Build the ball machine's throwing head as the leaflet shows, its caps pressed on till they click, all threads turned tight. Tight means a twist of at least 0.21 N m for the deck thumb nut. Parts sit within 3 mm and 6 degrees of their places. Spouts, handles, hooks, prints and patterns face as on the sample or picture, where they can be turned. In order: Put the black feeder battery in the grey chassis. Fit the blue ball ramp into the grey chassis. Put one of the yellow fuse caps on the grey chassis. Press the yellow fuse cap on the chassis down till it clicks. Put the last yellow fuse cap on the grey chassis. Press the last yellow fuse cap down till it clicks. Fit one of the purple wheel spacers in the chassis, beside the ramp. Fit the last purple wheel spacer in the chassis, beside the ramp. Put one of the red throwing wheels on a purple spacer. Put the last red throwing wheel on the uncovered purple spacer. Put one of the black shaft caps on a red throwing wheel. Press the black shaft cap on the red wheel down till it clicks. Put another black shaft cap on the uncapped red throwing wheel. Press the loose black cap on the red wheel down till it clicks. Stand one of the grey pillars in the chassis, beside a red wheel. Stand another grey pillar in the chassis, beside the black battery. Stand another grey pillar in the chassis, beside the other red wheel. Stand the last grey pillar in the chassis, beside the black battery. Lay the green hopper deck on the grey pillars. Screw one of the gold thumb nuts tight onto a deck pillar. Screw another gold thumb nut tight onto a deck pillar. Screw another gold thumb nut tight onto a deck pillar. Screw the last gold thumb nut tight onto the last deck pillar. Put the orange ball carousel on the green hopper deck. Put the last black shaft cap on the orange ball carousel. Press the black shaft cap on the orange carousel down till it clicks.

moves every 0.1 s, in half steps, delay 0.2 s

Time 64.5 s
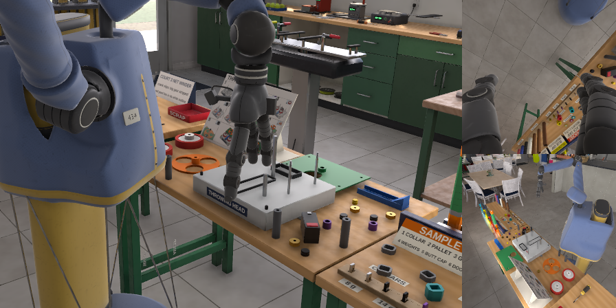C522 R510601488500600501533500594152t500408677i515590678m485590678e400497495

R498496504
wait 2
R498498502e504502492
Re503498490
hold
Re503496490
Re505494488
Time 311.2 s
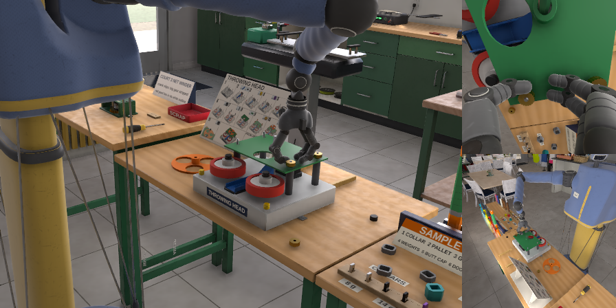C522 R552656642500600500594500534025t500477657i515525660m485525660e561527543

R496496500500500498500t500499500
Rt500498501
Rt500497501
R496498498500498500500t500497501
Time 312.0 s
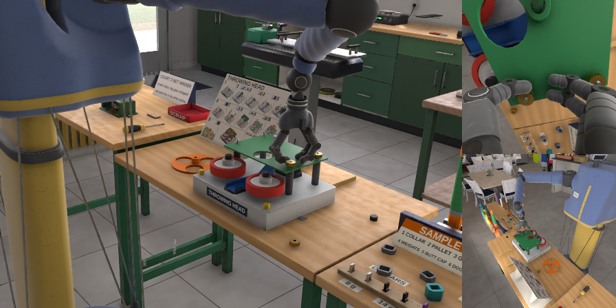C522 R550656642500600500584500555028t500475658i515525660m485525660e561527544

R475498479500398500500t500499500e493494480
R483496477500400500500e490494473
R489498475500402500500t500501500e490490471
R495498474500404500500
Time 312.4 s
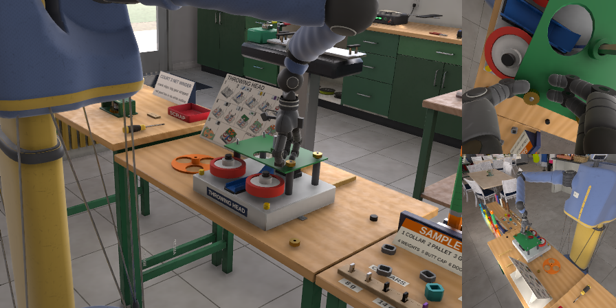C522 R544656637500600500516500599030t500473659i515525660m485525660e560526541

R501498478500406500500
R507496482498406500500e491496480
R511496485498406500500e495488484
R514496491500406500500e493492488
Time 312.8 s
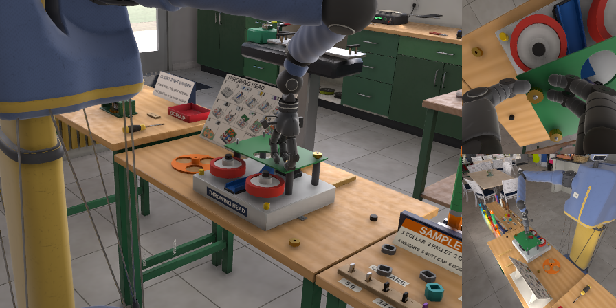C522 R545656633500600500449500586029t500474659i515525660m485525660e558524536

R512498497500406500500e497492490
R512496501500404500500
R512498505500404500500
R509496510500400500500e502496506
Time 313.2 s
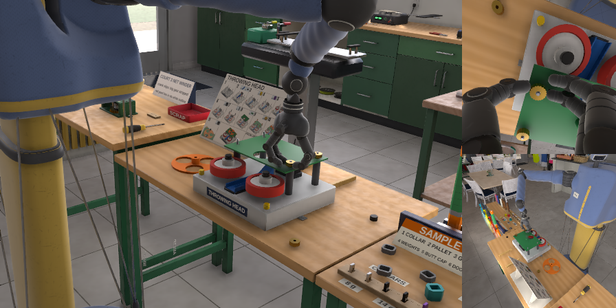C522 R548656632500600500410500543029t500474659i515525660m485525660e558522536

R503498512500400498500e505494514
R497498512500398498500e507490514
R493498510500398500500e505492514
R491496511500400500500
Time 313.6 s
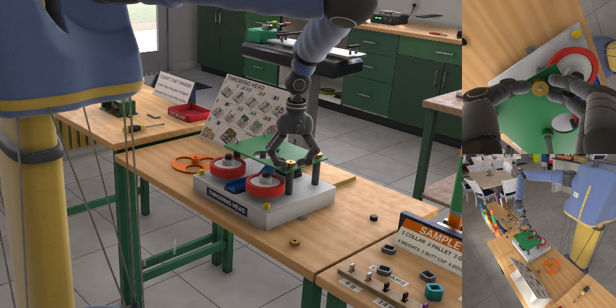C522 R549656634500600500404500472029t500474659i515525660m485525660e559520539

R486496507500398500500
R482498501500398500500e502496498
R482496495500400500500e500492494
R485496491500402498500e497492490
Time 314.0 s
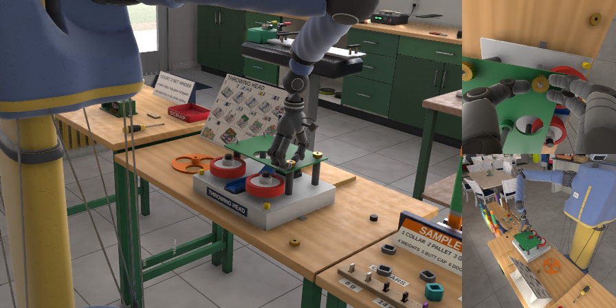C522 R547656635500600500448500415029t500474659i515525660m485525660e560519541

R487498487500404498500e495494486
R493498482500404500500e491496478
R497496480500406500500e491494475
R501496480500406500500
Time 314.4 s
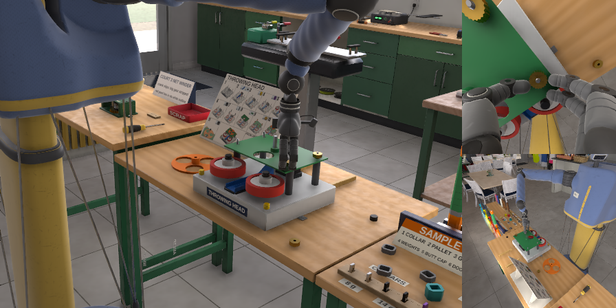C522 R545656632500600500516500401029t500474659i515525660m485525660e560517539

R507496482500406500500
R513498483500406500500
R521498489500408500500e493494484
R528498494500408500500e498490494
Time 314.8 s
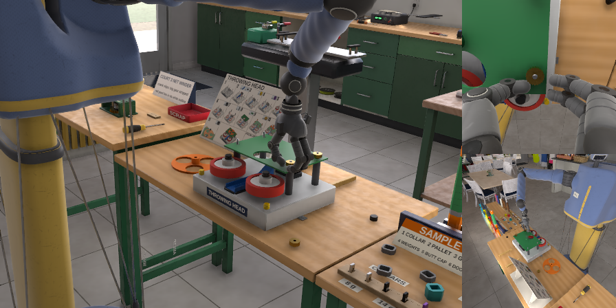C522 R547656628500600500574500433029t500474659i515525660m485525660e558517534

R520496501e500492500
R500496504500518500500e498498498
R484496505500574498500
R480496509500594498500t500502499
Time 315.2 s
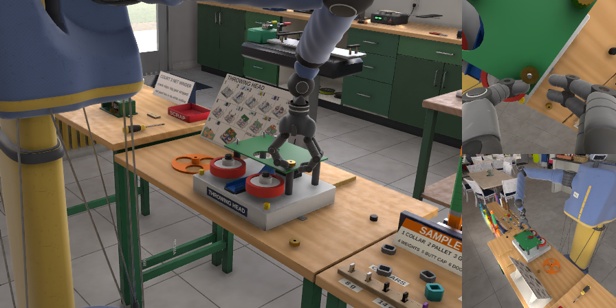C522 R550656627500600500589501454030t500472659i515525660m485525660e557515534

R481496513500598500500
R485496517500598500500e505508510
R491496519500598500500e507504512
R495496520500598500500t500502499e507506510
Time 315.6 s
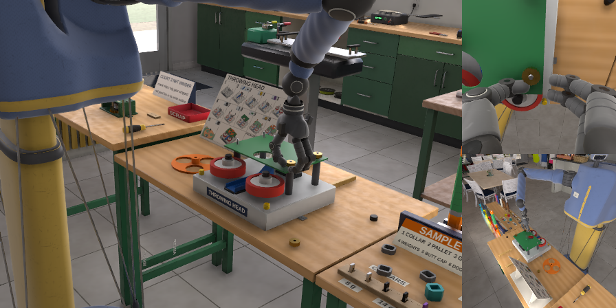C522 R546656629500600500548500412030t500472659i515525660m485525660e558517535

R499496514500600500500t500503498e502508506
R501496510500600500500t500504498e502506502
R500498508500600500500e502508500
R500496506500602500500e500510496
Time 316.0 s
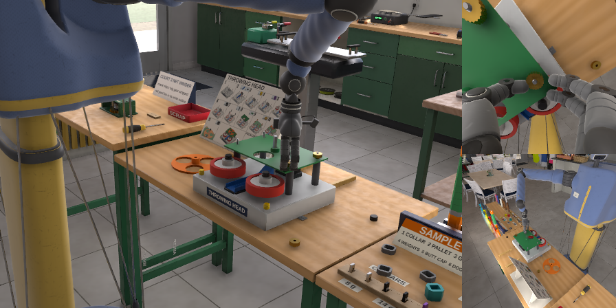C522 R546656632500600500481500402031t500471659i515525660m485525660e559518538

R502496504500602500500t500505498
R502496500500604500500
R500498498500606500500t500505498e496510492
R498498496500604500500t500505498
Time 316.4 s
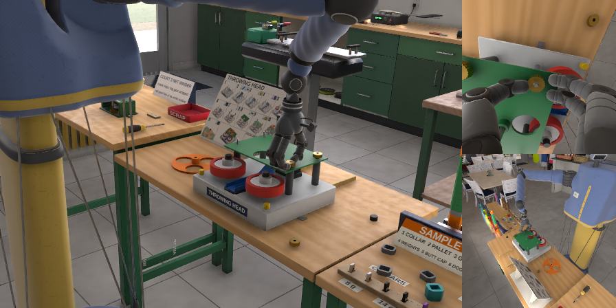C522 R547656634500600500416500446030t500472659i515525660m485525660e560520539

R494498494500602500500e495506486
R490496495500602500500t500505498
R488496497500600500500
R484498499500600500500t500506497e496510496
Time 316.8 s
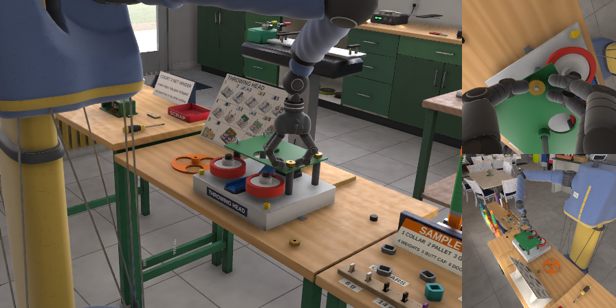C522 R548656633500600500400500506030t500472659i515525660m485525660e559521538

R482498503500600498500e500506496
R482496509500600498500e500510504
R485496513500600500500t500507497e500512504
R487496519500600500500e504508506
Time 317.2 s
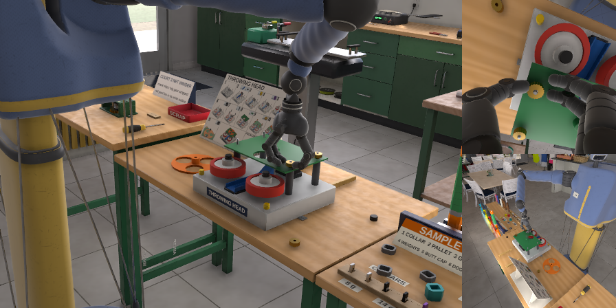C522 R546656633500600500428500570030t500472659i515525660m485525660e559523537

R491498521500598500500e505508514
R495496524500598500500e505510516
R501494526500600500500t500507497e505508516
R506496528500600498500e507508512
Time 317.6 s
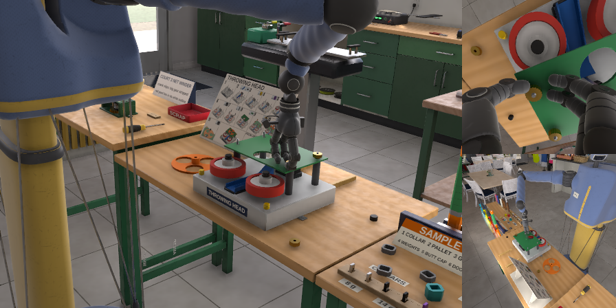C522 R545656636499600500490500599030t500472659i515525660m485525660e560524540

R513496525500600498500e505508512
R521496523500602500500e503508510
R527496516500604500500e500508504
R531496510500606500500e498508496
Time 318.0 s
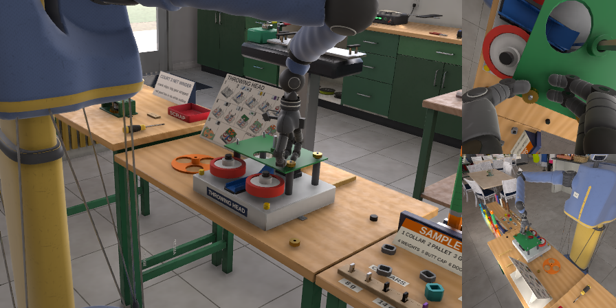C522 R547656640500600500558500582029t500473658i515525660m485525660e561526543

R522498505500580500500e498504494
R494498502500502500500
R468496502500430498500t500502500
R460496494500398498500t500500501e500496496
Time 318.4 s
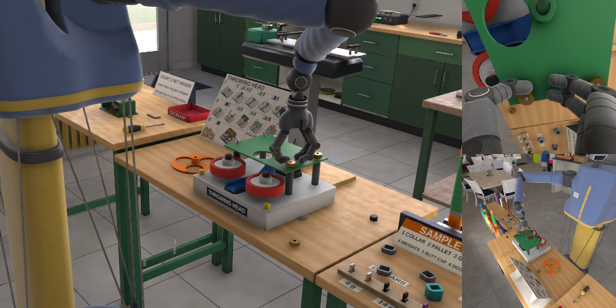C522 R551656642499600500588501547024t500479656i515525660m485525660e561527543

R465496484500398500500t500498501e495494484
R477496477500402500500t500495502e491494477
R484498473500402500500e489492477
R493498474500402500500t500496501
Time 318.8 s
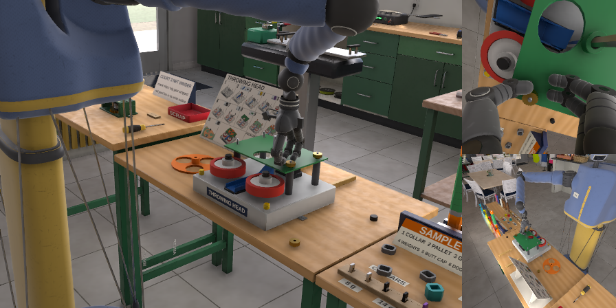C522 R544656639500600500535500594025t500477657i515525660m485525660e561526542

R499498476498404500500
R501496478498406500500
R505496484500406500500e491490478
R511496485500408500500
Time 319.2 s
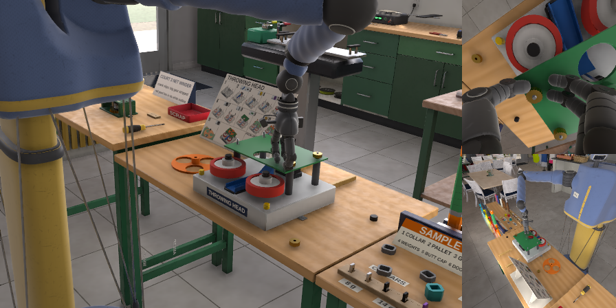C522 R544656633500600500459500591029t500474658i515525660m485525660e559524537

R514498491500408500500
R512498495498406500500
R512498501500402500500e500492500
R512496505500402500500e502490502
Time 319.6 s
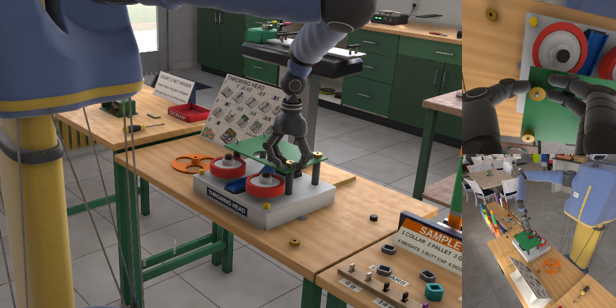C522 R547656631500600500411500545029t500474658i515525660m485525660e558523535

R510496507500400498500e502492508
R503496510500400498500e504492508
R499498512500398500500e507490512
R497498510500418500500
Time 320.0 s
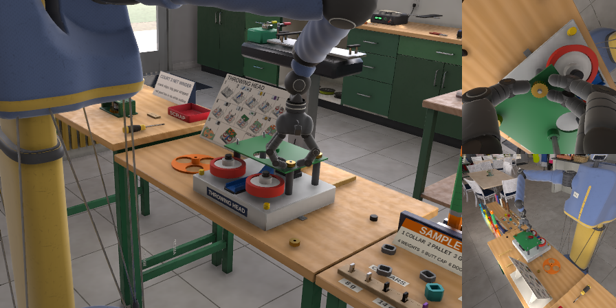C522 R549656633500600500403500475029t500474658i515525660m485525660e559521537

R498496508500456500500
R496496502
hold
hold
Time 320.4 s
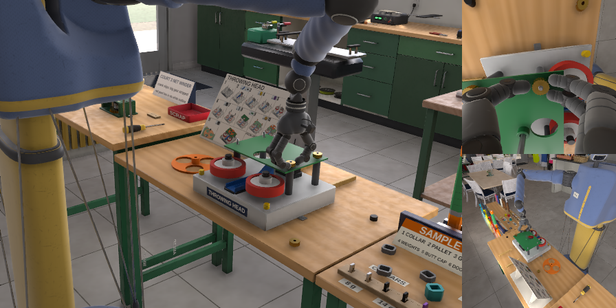C522 R550656634500600500415500448029t500474658i515525660m485525660e560520539

R496500500500502498500t500506500i500493500m500492500
R494502500500506498500i500489500m500490500
R494500500500514498500i500494501m500495500
R496498502500526500500t500498500i500501500
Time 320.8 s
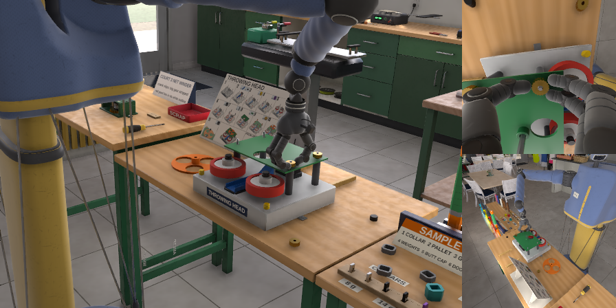C522 R549656634500600500414500450020t500477658i515520660m485520660e560520539

R496498502500554500500t500505497i500497497m500495497
R498498500500580500500t500513493i500490494m500490494e498506492
R498498500500592500500t500516491i500487493m500487493
R498496500500596500500t500517490i500486493
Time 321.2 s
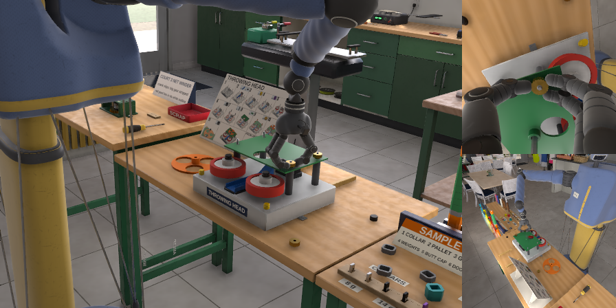C522 R549657634500600500401500484017t500478658i515519659m485516659e560521539

R496496500500598498500t500514492i500488494m500489495e498506492
R498496502500598498500t500516491i500488494m500488494
R498496502500598500500
R496496500500598500500e496510492
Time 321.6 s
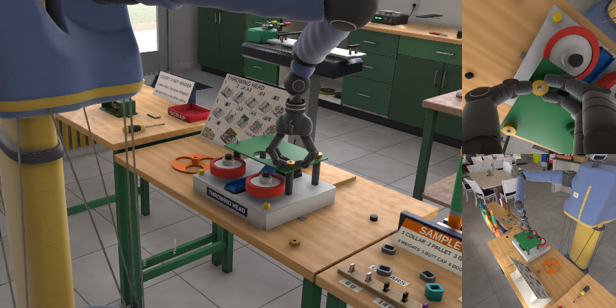C522 R549657634500600499418500557015t500479657i515517659m485515658e559523538

R496496500500598500500t500515491m500490495
R498496502500594498500
R500496504500574498500e498506494
R502496504500550500500i500493496m500486494
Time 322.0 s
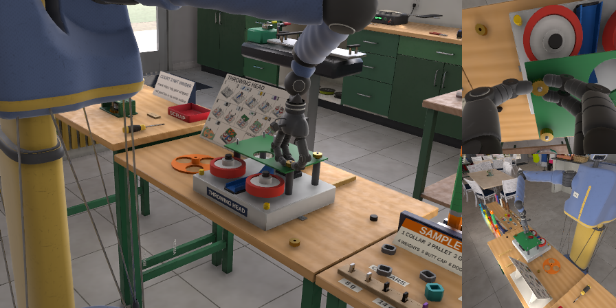C522 R549657633500600500471500596015t500479657i515514658m485518659e559525537

R504496504500538500500
R506496504500534500500
R506496504500534500500
R504496504500532500500e500494500
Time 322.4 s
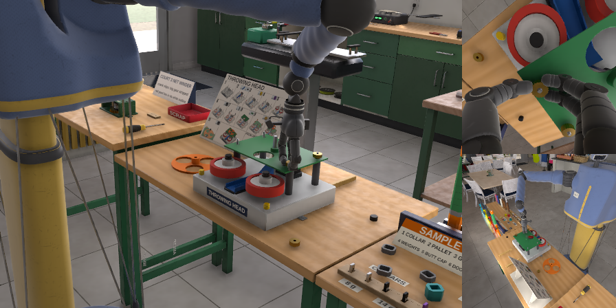C522 R548657633500600500497500600015t500479657i515514658m485518659e558525536

R504494504498522500500
Rt500514492i500495497m500485493
R506496504500502500500
hold
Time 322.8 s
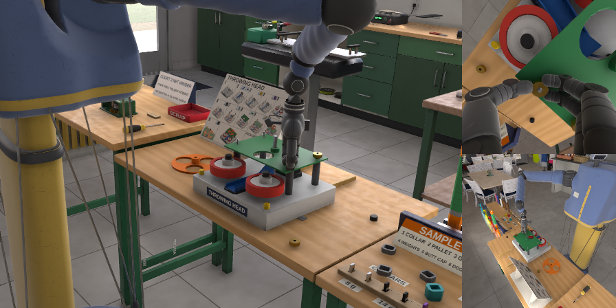C522 R548657633500600499509501600015t500479657i515514657m485518659e559525537

hold
R506496502500514500500
R504494502500530500500
R504494502500558500500i500495498
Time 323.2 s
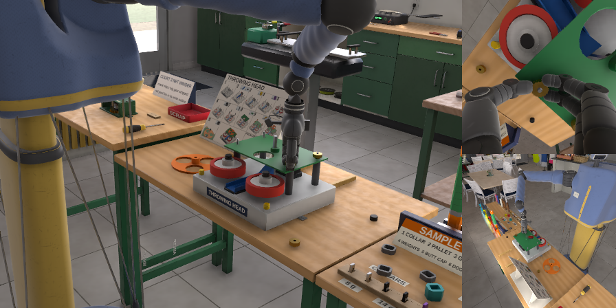C522 R548657633500600500511500599015t500479657i515514657m485518659e558525537

R506496502500582500500
R506496500500596500500e496506492
R508496498500600500500t500513493i500495497m500485493
R506496498500600502500
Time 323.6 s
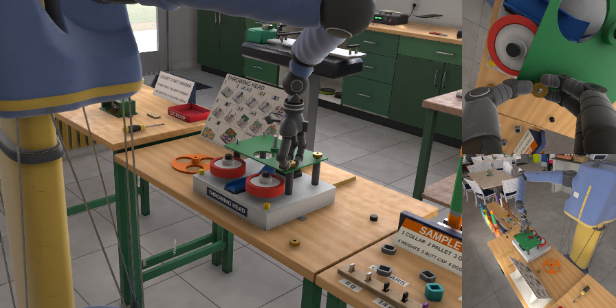C522 R548657634500600500565500576014t500479657i515513657m485519660e558526536

R504496498500594502500e496504492
R506496494500560500500
R506496492500526500500t500516493i500495498m500482493
Ri500496498m500483493
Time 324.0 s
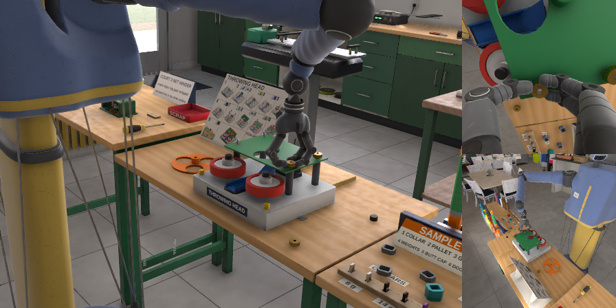C522 R548657635500600500594500534013t500479657i515509656m485520660e558527536

Rt500515493
Rt500511495i500498498m500488495
R502498496t500504498i500499499m500495498
R498498500t500499500i500501500m500501500
Rt500498500i500502500m500502500
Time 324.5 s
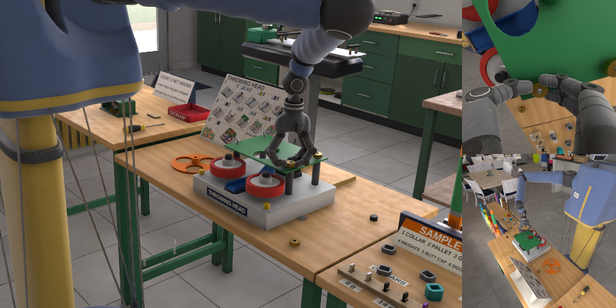C522 R548657635500600500594500533013t500479658i515509657m485520661e558527537

R498494498t500497500i500504500m500503500
R498476498t500496500i500505500m500504500
R498458496500494500500t500488501i500520501m500512499
R497448486500474500500t500487502i500526503m500513501
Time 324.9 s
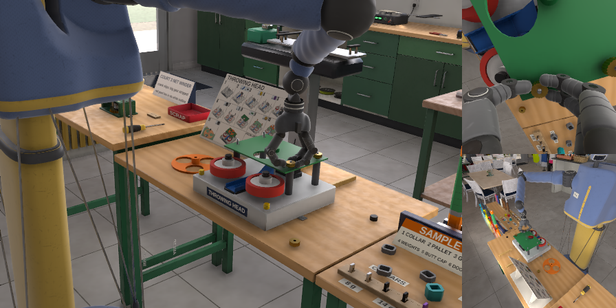C522 R548655635500600500595500532021t500475658i515513658m485524661e558527536

R497452476500454500500t500491501i500519503m500509501
R496466466500442502500i500509503e480480461
R498482464500438502500t500499500
R500492464500436500500
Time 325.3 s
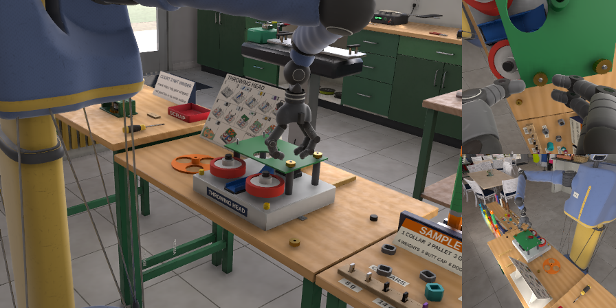C522 R548646630500600500582500557050t500463659i515535661m485535661e555523530

R500498464498436500500
R498500466498436500500
R498502466500436500500e478498465
R498506464500436500500e478494461
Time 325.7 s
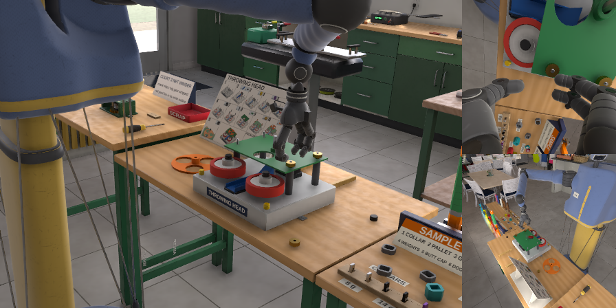C522 R549646623499600499548501588050t500463660i515536662m485535661e551522523

R498506464500436500500
R498508464500436500500
R498508464500436500500
R498510464500436498500
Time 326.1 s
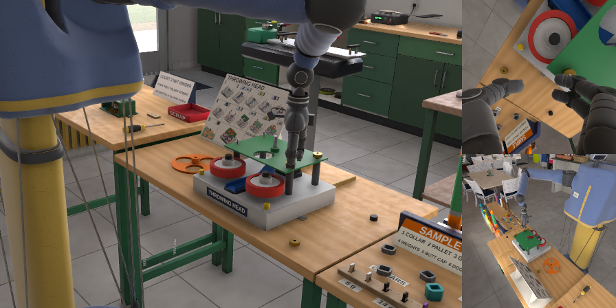C522 R549648615499600500503500600050t500463660i515536662m485535661e547522516

R498510464500438498500
R498510464498436500500
R500510464498436500500
R500512466500436500500e476498469
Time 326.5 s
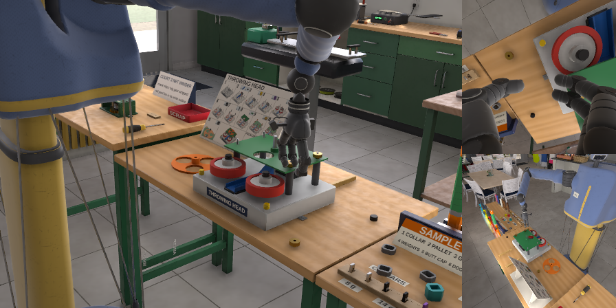C522 R549650608500600500464500593050t500463660i515536662m485535661e542523509

R498514466500438500500e476496467
R498514464500436500500e474500469
R496516464500436500500e474502471
R498520464500436500500
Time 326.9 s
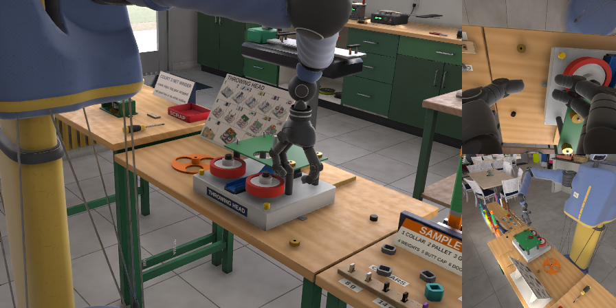C522 R549653601500600499426500567050t500463660i515536662m485535661e537522504

R498522464500436498500
R498526464500438498500
R498528464500438500500
R498534464500436500500
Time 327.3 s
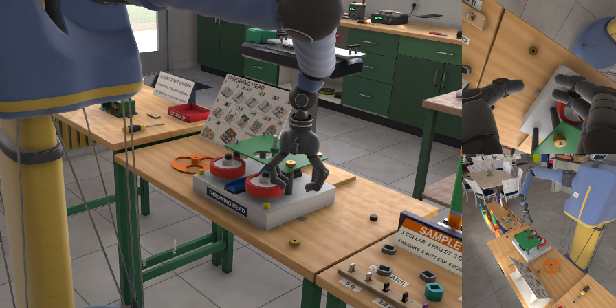C522 R549659592500600499402501521050t500463660i515536662m485535661e533523498

R498544464500436500500
R498558464500438500500
R498570468500442498500
R499574476500456498500
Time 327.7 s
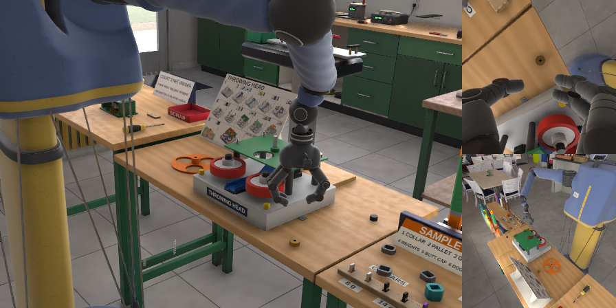C522 R549667586500600499402500481050t500463660i515536662m485535661e530525496

R499570486502474498500e517510519
R498552492502488500500e517506521
R498532498e511508513
R496514500
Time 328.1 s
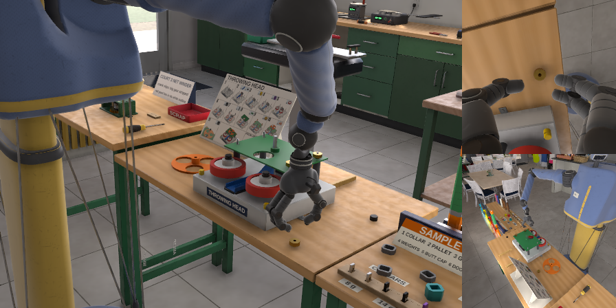C522 R550683581500600500411500455050t500463660i515536662m485535661e533527499

hold
hold
hold
hold
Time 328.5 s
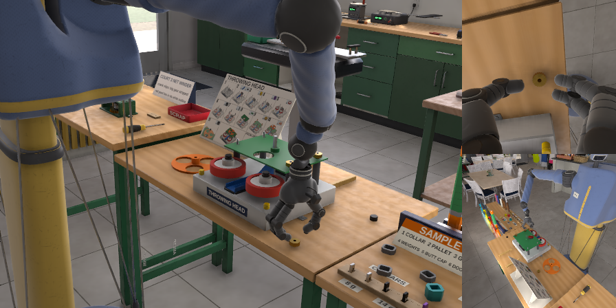C522 R550686581500600500411500454050t500463660i515536662m485535661e534528500

hold
hold
R498498502
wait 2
R498496500
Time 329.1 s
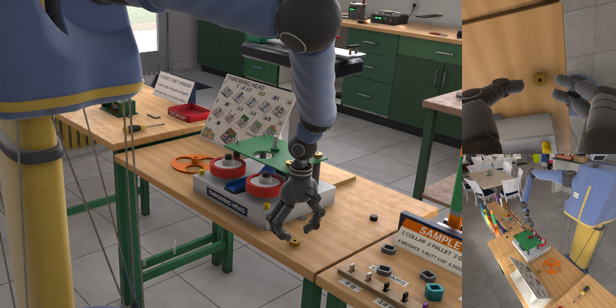C522 R550686581500600500411500454050t500463660i515536662m485535661e534528500

hold
R498504500t500509499i500491499m500492499
R498520500t500513499i500488499m500488499e504514508
R496532500e507522512
R494536500t500512499i500488499m500488499
R498526500t500500499i500498499m500498499
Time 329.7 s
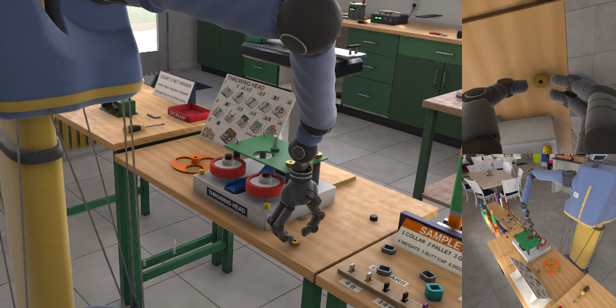C522 R550690581500600500411500454030t500474659i515526661m485525661e535530502

R498512500t500504497i500494497m500495497
Rt500510494i500491495m500491495
R498498500t500513494i500489495m500489495
Rt500510496m500491497
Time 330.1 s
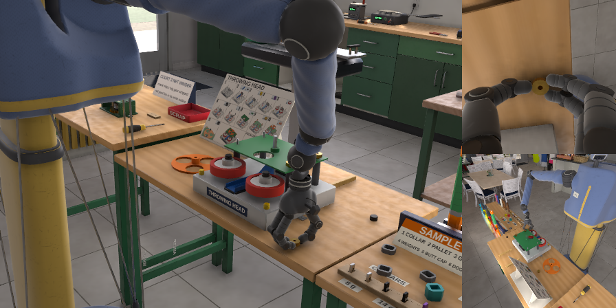C522 R550694581500600500411500454018t500479657i515520659m485519658e536532503

Rt500510496i500489496m500490497
Rt500511495
hold
hold
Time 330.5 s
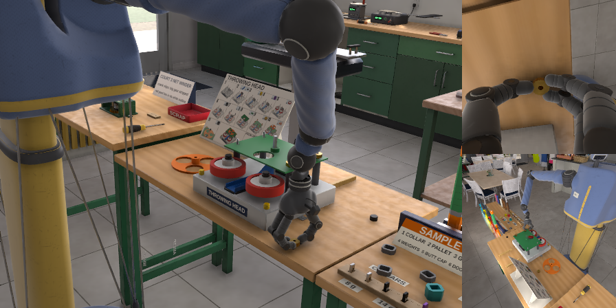C522 R550694581500600500411500454016t500480657i515519659m485518659e536532503

hold
Rt500510495i500490496m500492496
R496498500i500491496
Rt500509496m500492497
hold
